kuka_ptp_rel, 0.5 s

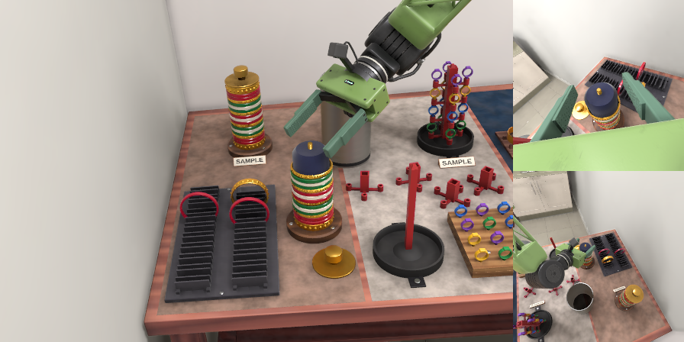R joints 18 47 93 70 77 38, 927 -43 1033, 17 90 -39, 99 -16 6, 79. Torso joints 630. Base. Camera 464 584 1515, 56 -60 -57, -77 -63 -10

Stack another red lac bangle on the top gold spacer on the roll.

PTP_REL {A1 -4.87, A2 -3.30, A3 -6.91, A4 -17.02, A5 -7.90, A6 5.46}
